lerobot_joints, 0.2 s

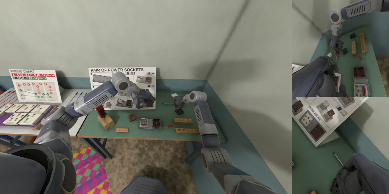R joints 12 43 -23 65 29 -70 -21, 639 -140 102, -1 0 -100, 87 49 -1, 0, tips 22 44 81, 17 47 124, 6 43 74, -10 40 66, -22 39 60. L joints 41 69 -71 100 72 -74 -2, 491 78 239, 0 0 -100, -59 81 0, 23, tips 16 -22 107, 16 -77 108, 6 -44 74, -10 -40 66, -21 -39 60. Torso joints 628. Base. Camera 115 14 693, 70 12 -70, 17 -99 0
{"right_j1.pos": 12.3, "right_j2.pos": 42.8, "right_j3.pos": -22.7, "right_j4.pos": 64.8, "right_j5.pos": 28.8, "right_j6.pos": -70.2, "right_j7.pos": -21.2, "right_grip.pos": 0, "right_thumb_x.pos": 21.5, "right_thumb_y.pos": 44.3, "right_thumb_z.pos": 80.6, "right_index_x.pos": 17.5, "right_index_y.pos": 47.2, "right_index_z.pos": 124.3, "right_middle_x.pos": 6.2, "right_middle_y.pos": 43.5, "right_middle_z.pos": 74.3, "right_ring_x.pos": -9.9, "right_ring_y.pos": 40.3, "right_ring_z.pos": 66.4, "right_little_x.pos": -22.2, "right_little_y.pos": 38.5, "right_little_z.pos": 60.0, "left_j1.pos": 41.4, "left_j2.pos": 68.9, "left_j3.pos": -71.5, "left_j4.pos": 100.2, "left_j5.pos": 72.4, "left_j6.pos": -74.0, "left_j7.pos": -2.0, "left_grip.pos": 24, "left_thumb_x.pos": 16.3, "left_thumb_y.pos": -21.8, "left_thumb_z.pos": 107.1, "left_index_x.pos": 16.1, "left_index_y.pos": -76.5, "left_index_z.pos": 108.2, "left_middle_x.pos": 5.7, "left_middle_y.pos": -43.7, "left_middle_z.pos": 74.3, "left_ring_x.pos": -9.8, "left_ring_y.pos": -40.2, "left_ring_z.pos": 66.0, "left_little_x.pos": -21.0, "left_little_y.pos": -38.7, "left_little_z.pos": 59.9, "t1.pos": 628.4, "forward.pos": 0.0, "left.pos": 0.0, "turn_left.pos": 0.0}

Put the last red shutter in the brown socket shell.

{"right_j1.pos": 14.3, "right_j2.pos": 47.5, "right_j3.pos": -21.0, "right_j4.pos": 56.7, "right_j5.pos": 32.0, "right_j6.pos": -68.5, "right_j7.pos": -27.4, "right_grip.pos": 0, "right_thumb_x.pos": 21.5, "right_thumb_y.pos": 44.5, "right_thumb_z.pos": 80.7, "right_index_x.pos": 17.3, "right_index_y.pos": 48.1, "right_index_z.pos": 125.0, "right_middle_x.pos": 6.2, "right_middle_y.pos": 43.5, "right_middle_z.pos": 74.2, "right_ring_x.pos": -9.9, "right_ring_y.pos": 40.3, "right_ring_z.pos": 66.3, "right_little_x.pos": -22.2, "right_little_y.pos": 38.5, "right_little_z.pos": 59.9, "left_j1.pos": 34.8, "left_j2.pos": 66.0, "left_j3.pos": -75.0, "left_j4.pos": 96.5, "left_j5.pos": 66.7, "left_j6.pos": -69.0, "left_j7.pos": -0.3, "left_grip.pos": 10, "left_thumb_x.pos": 17.4, "left_thumb_y.pos": -30.5, "left_thumb_z.pos": 106.6, "left_index_x.pos": 17.6, "left_index_y.pos": -65.2, "left_index_z.pos": 107.9, "left_middle_x.pos": 5.7, "left_middle_y.pos": -43.7, "left_middle_z.pos": 74.2, "left_ring_x.pos": -9.9, "left_ring_y.pos": -40.3, "left_ring_z.pos": 65.8, "left_little_x.pos": -20.7, "left_little_y.pos": -38.6, "left_little_z.pos": 59.8, "t1.pos": 627.8, "forward.pos": -0.1, "left.pos": 0.0, "turn_left.pos": 0.0}
